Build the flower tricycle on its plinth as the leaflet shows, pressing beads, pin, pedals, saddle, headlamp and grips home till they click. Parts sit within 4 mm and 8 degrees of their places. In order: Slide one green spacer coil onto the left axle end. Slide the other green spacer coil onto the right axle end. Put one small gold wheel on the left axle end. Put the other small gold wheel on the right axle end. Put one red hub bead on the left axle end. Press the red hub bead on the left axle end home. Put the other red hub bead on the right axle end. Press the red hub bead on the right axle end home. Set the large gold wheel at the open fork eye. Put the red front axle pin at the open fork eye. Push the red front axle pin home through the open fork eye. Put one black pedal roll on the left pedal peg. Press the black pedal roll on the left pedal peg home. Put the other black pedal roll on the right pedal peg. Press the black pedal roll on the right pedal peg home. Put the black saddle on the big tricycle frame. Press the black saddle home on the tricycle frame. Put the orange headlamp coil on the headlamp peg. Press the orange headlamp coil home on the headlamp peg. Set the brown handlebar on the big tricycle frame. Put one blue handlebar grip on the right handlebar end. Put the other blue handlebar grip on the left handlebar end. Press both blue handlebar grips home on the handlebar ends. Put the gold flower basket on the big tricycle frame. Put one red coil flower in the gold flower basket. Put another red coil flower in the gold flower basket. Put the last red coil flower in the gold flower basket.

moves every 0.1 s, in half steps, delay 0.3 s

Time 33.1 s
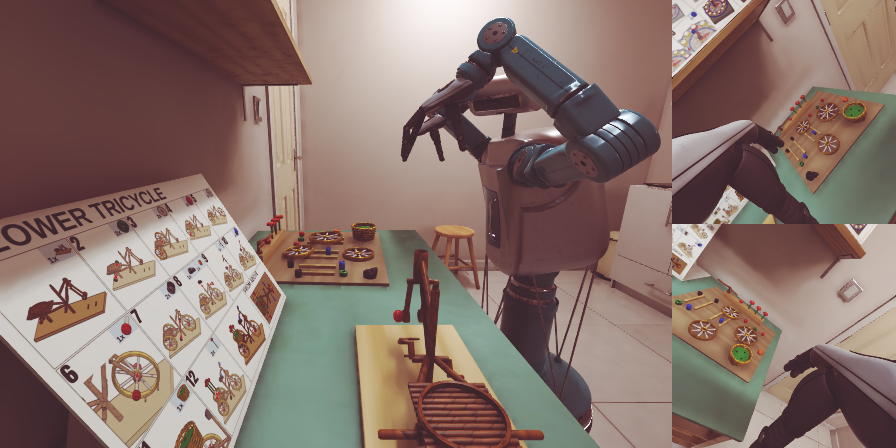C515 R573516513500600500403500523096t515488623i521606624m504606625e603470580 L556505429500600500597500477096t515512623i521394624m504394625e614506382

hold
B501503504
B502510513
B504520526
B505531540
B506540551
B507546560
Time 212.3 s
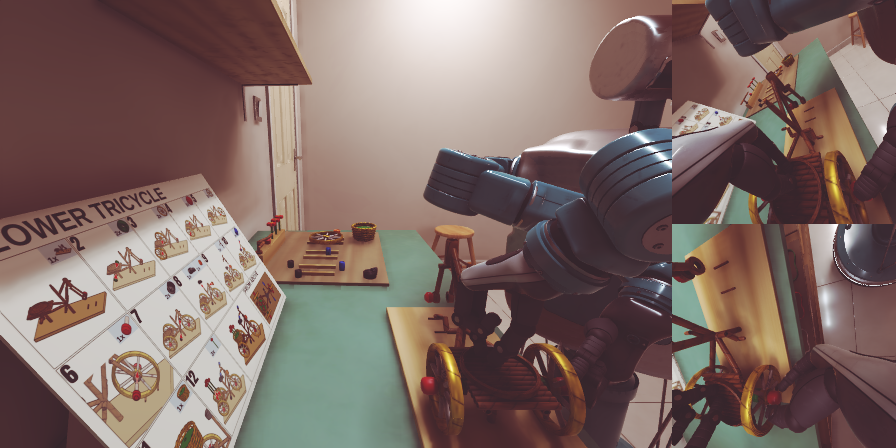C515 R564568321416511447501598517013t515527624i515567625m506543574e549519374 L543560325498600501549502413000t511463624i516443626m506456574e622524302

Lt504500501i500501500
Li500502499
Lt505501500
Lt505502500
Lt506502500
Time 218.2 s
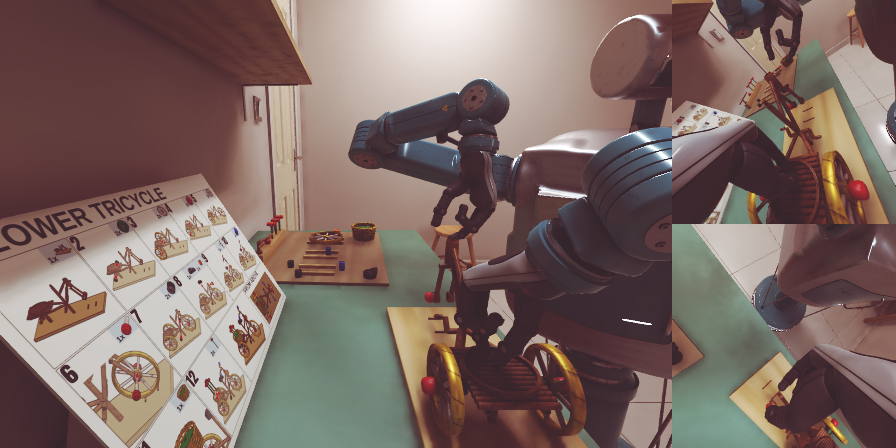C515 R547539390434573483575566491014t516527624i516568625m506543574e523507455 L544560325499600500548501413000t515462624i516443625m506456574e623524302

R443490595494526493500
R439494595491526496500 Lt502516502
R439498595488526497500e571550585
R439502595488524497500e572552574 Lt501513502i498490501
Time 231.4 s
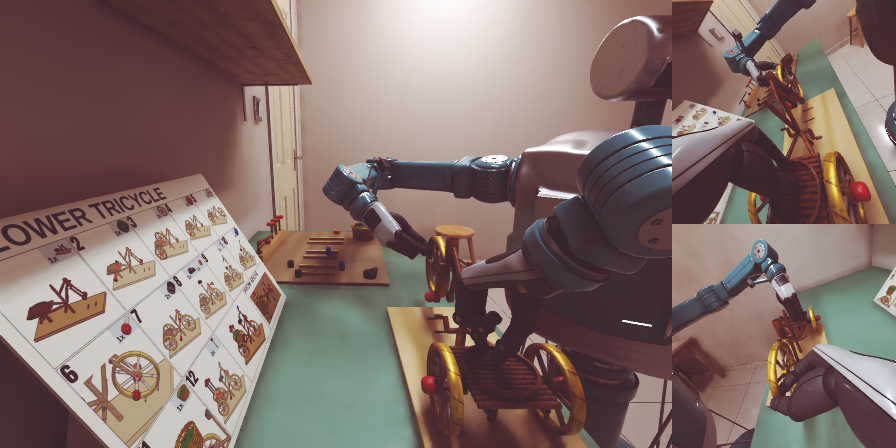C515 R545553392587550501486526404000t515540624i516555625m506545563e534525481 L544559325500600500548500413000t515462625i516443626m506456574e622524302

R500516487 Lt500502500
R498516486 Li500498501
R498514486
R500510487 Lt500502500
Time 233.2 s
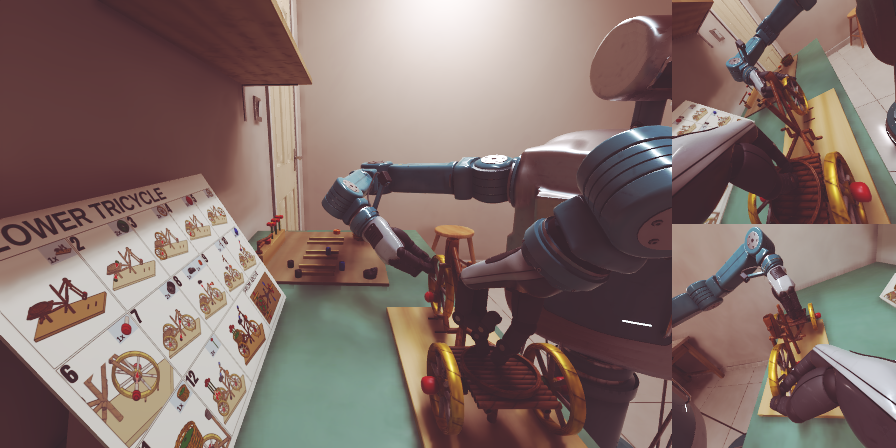C515 R544559386587550502487526404000t515540624i516555625m506545563e530528475 L544559325500600500548501413000t515463624i516444626m506456574e622524302

R499502497
hold
hold
hold
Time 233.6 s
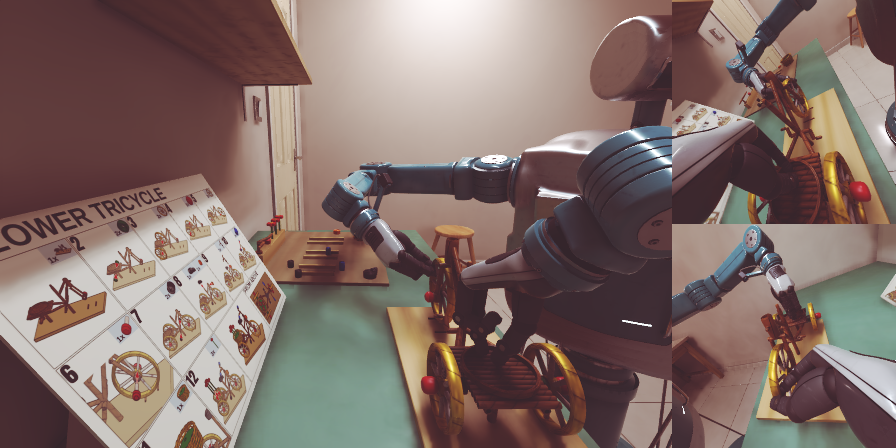C515 R545560384587550502487526404000t515540624i516555625m506545563e530528474 L544559325500600500548500413000t515462624i516443625m506456574e622524302

R499502497t502512496i502486494
R500502496
R500502491
R499504488
R499504488 Li500498501
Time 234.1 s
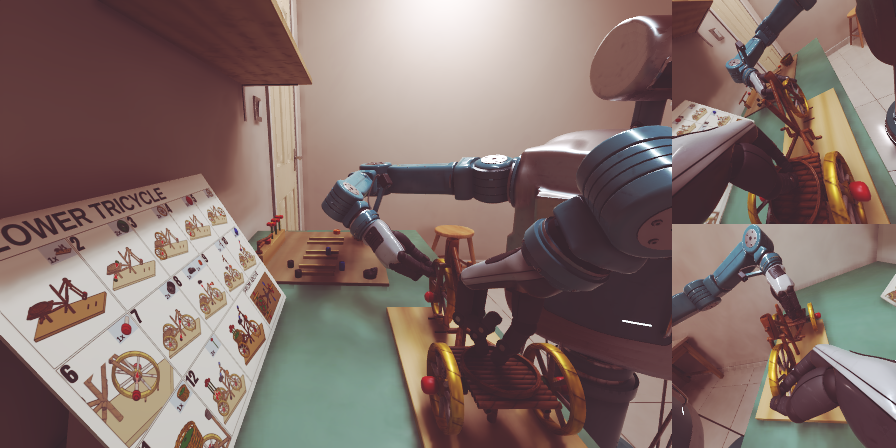C515 R544560384587550502487526404000t515539624i516554625m506545563e529528474 L544559325500600500548500413000t515462624i516443625m506456574e622524302

R499506488
R500506491
Li499498501
R499502497
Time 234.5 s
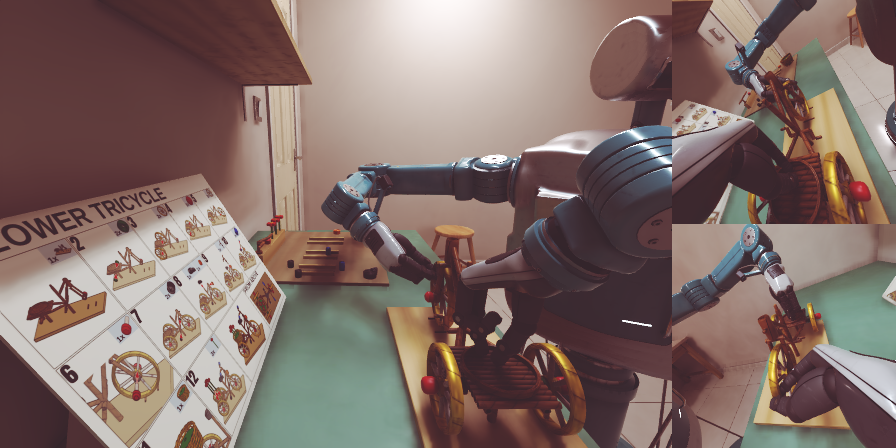C515 R544561382587550502487526404000t515539624i516554625m506545563e528529472 L544559325500600500548500413000t515462624i516443625m506456574e622524302

hold
hold
hold
Rt501506498i501493498
Rt500501500i500499500
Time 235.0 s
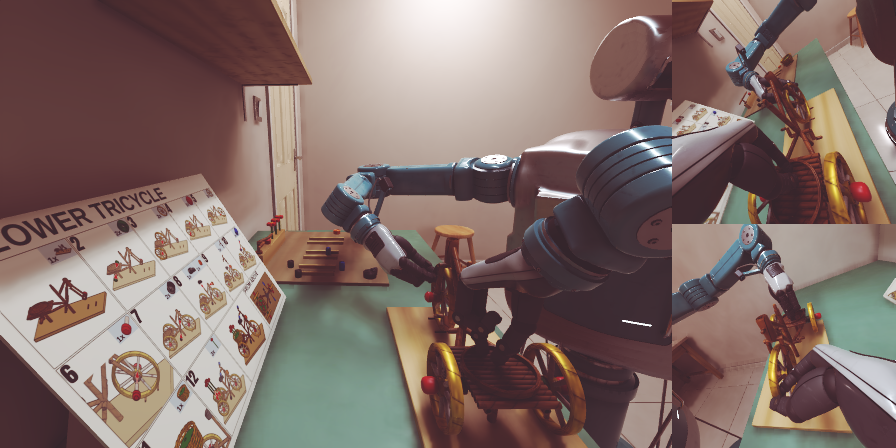C515 R544562381587550502487526404000t515539624i516554625m506545563e528529471 L544559325500600500548501413000t515463624i516444626m506456574e622524302

Rt500499500i500501500
Rt500498500i500501500
Rt500498499i500502499 Lt499501501
Rt500497500i499503500
Rt500491500i499509500m500499504 Li499497501
Rt500488500i499513500 Lt499501500
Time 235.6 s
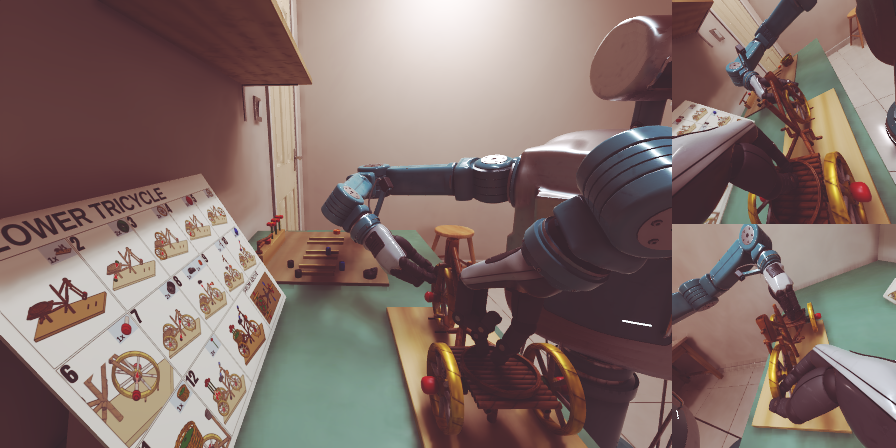C515 R544562381587550502487526404000t515537624i516556625m506545563e528529471 L544559325500600500548501413000t515463624i516444626m506456574e622524302

Rm500499508
Rt500494500m500500505
Rm500501504
Rm500500502
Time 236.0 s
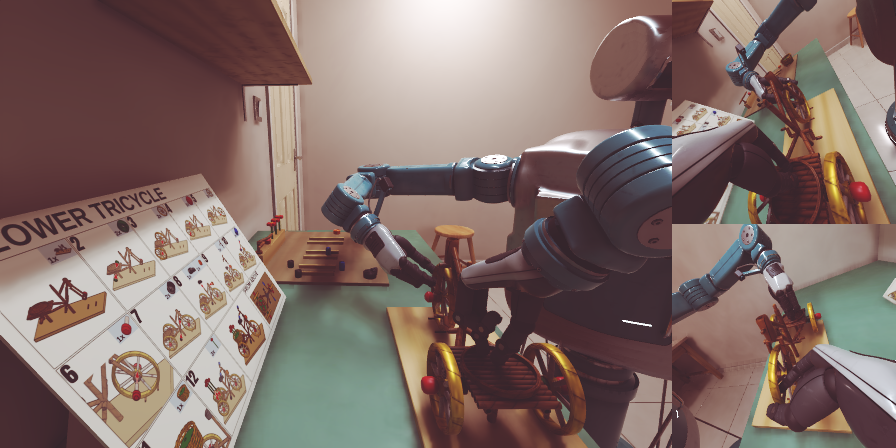C515 R544562381587550502487526404012t515528624i515566625m506544566e528529471 L544559325500600500549500413000t515462625i516444626m506456574e622524302

R498500499m500500502
Rm500500502
R496498500m500500502
R491496500
R482492501m500500502 Li499496500
R471486502502500501500
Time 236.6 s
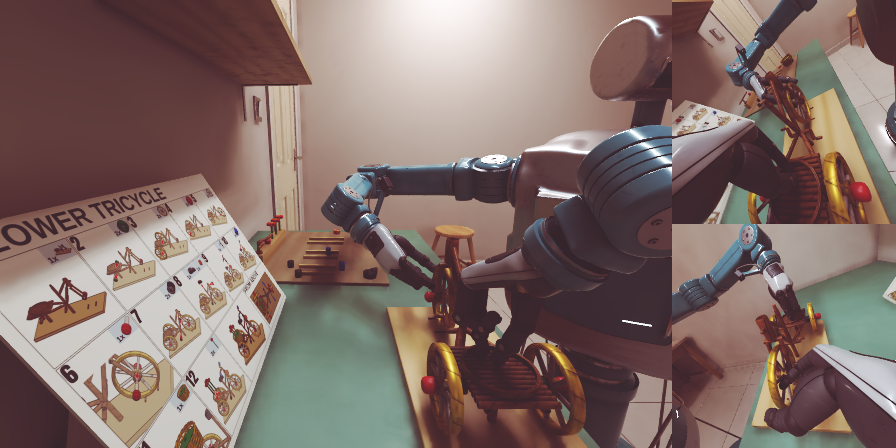C515 R544561381587550502487526404019t515524624i515570625m506544572e528529471 L544559325500600500548501413000t515463625i516444626m506456574e622524302

R460480506504502506500
R449478514507502514500 Lt499502500
R443478524510504522500
R441480533514506526500
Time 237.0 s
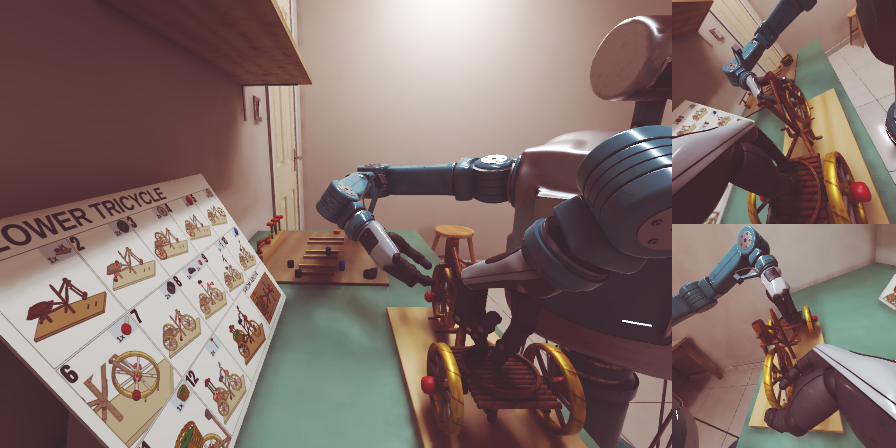C515 R541560381586550502487526404018t515524624i515570625m506544574e527529471 L544559325500600500549500413000t515462624i516443625m506456574e622524302

R441482539518508532500
R440486541520510533500
R437488542518510532500 Li500498501
R436490543518510532500 Lt500502500
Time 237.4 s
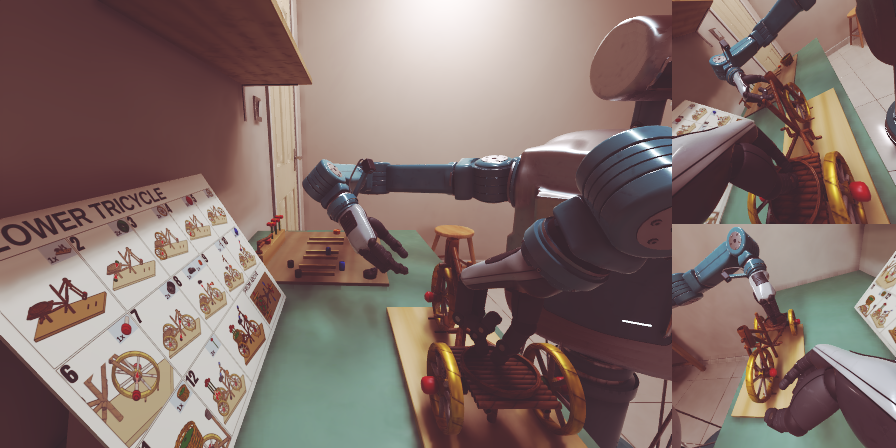C515 R529555386579562503480530407018t515524624i515570625m506544574e528527471 L544559325500600500549500413000t515462624i516443625m506456574e622524302

R435492545520512533500
R436494548520512533500
R436494550521514531500
R436494550519514531500
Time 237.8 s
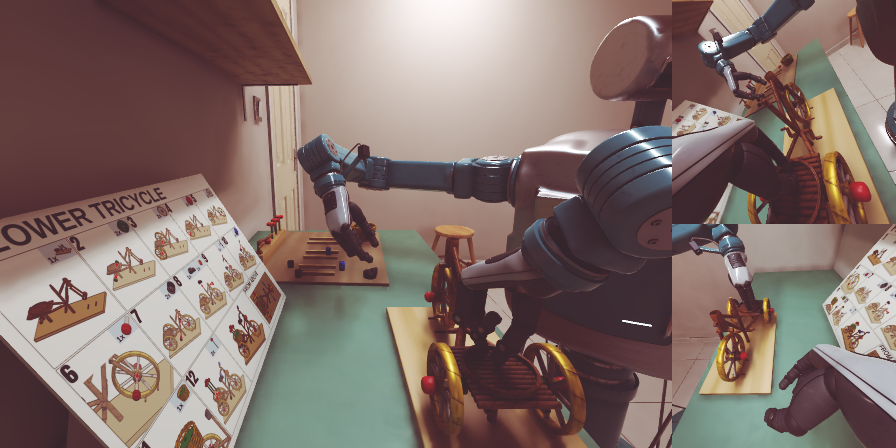C515 R515553395562578507465536414018t515524624i515570625m506544574e529524473 L544559325500600500549500413000t515463624i516443625m506456574e622524302

R436494548519514531500 Li499497501
R436496550522516530500 Lt500500501
R437496552522518530500
R438496553520518529500
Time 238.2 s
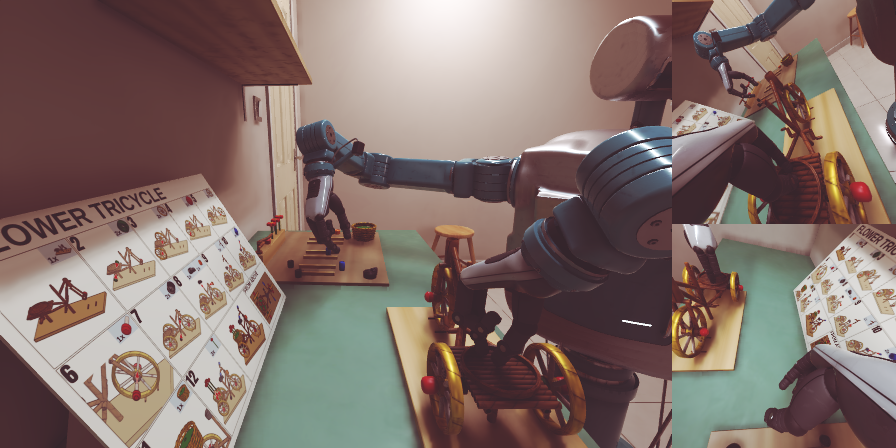C515 R499552407542590515446537425018t515524624i515570625m506544574e530523475 L544559325500600500549501413000t515464624i516444625m506456574e622524302

R439496556520518529500
R439498556520520529500
R441498557520520529500
R443498557519520526500
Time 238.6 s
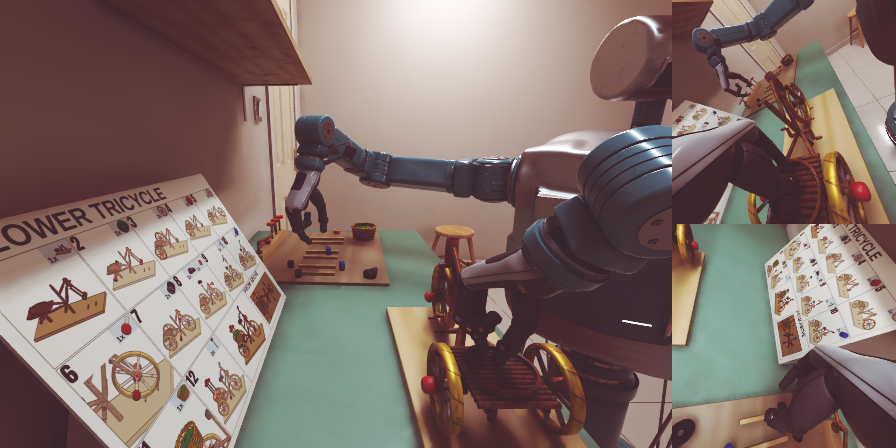C515 R487551418527594523431535437018t515524624i515570625m506544574e531522476 L544559325500600500548500413000t515463625i516443626m506456574e622524302

R445500558519522526500
R445502558519522526500 Lt500501500i499498501
R447502559519522526500 Lt500501500
R450504561519524526500 Lt501500500
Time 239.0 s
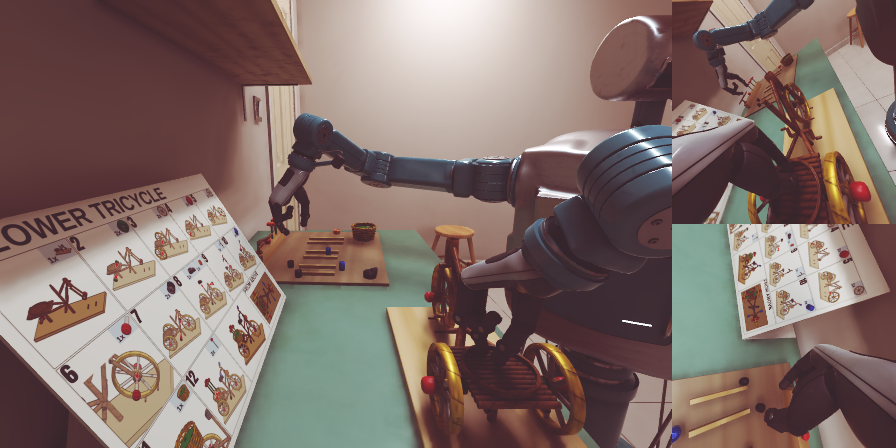C515 R473550432511593534415527454018t515524624i515570625m506544574e532522478 L544559325500600500548500413000t515463625i516443626m506456574e622524302

R453508560519524526500 Lt500499500
R455512561519524526500 Lt500499500
R460518554516520523500
R467524544513516519500
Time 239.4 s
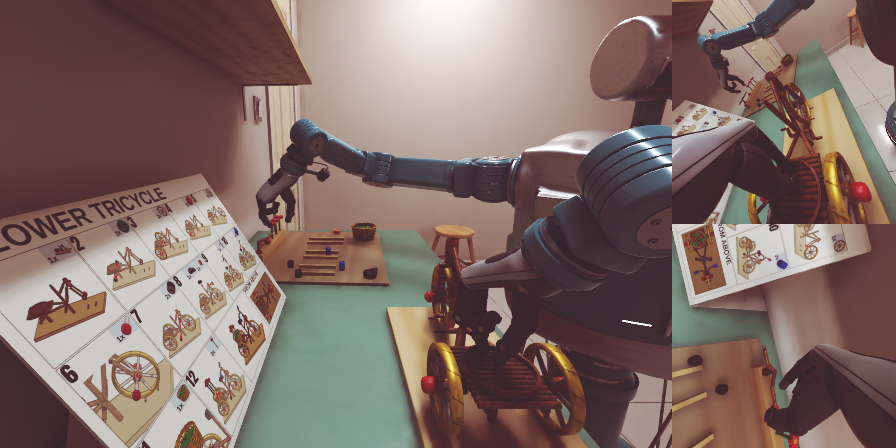C515 R462550445501589546405514473018t515524624i515570625m506544574e533523480 L544559326500600500548500413000t515463625i516444626m506456574e622524302

R478528529509512513500
R488524517506506507500
R495518506503502503500
Lt500499499i499497500
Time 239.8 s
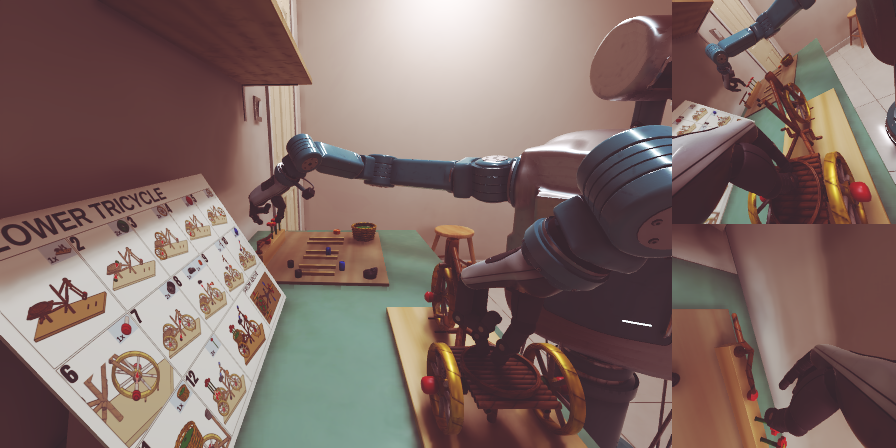C515 R454554456495584555401503487018t515524624i515570625m506544574e534524480 L544559325500600500548501413000t515463625i516444626m506456574e622524302

hold
hold
hold
Lt500501501
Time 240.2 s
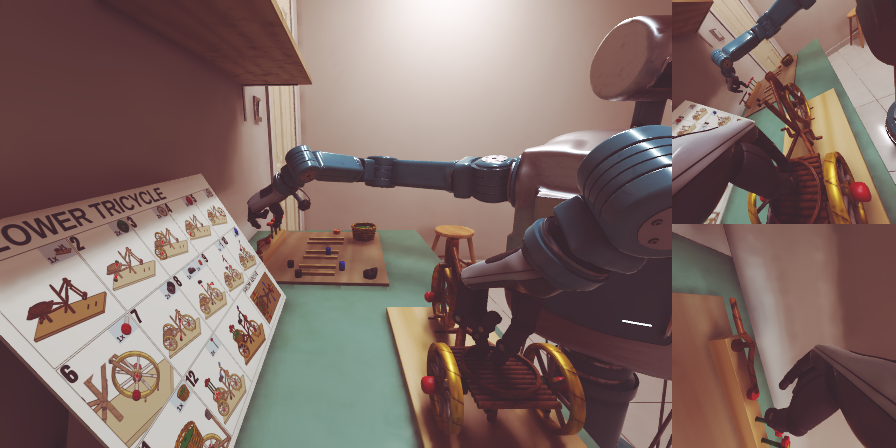C515 R453557458494582557401500490018t515524624i515570625m506544574e534524481 L544559325500600500548501413000t515462624i516444626m506456574e622524302

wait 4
R498508499
R498516499 Lt500502500
R497528501
R496536498500502500500
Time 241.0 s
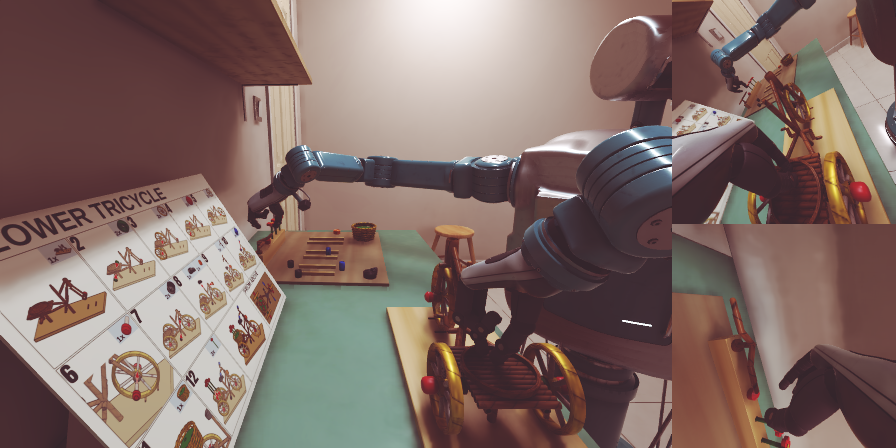C515 R453557458494582557401500490018t515524624i515570625m506544574e534524481 L544559325500600500548500413000t515461624i516443625m506456574e622524302

R498536499
R498532499 Lt500502501
R498522499
R498514499
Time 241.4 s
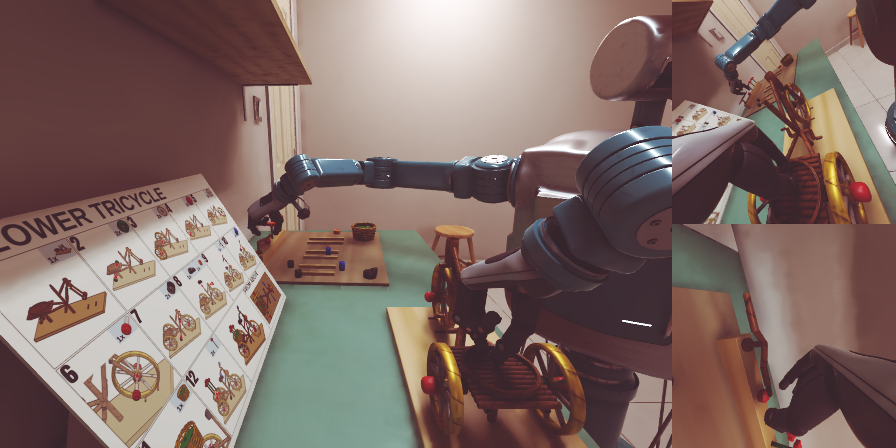C515 R452563458494582557400500490018t515524624i515570625m506544574e534525481 L544559326500600500548500413000t515462624i516444625m506456574e622524302

hold
Lt500503500
hold
hold
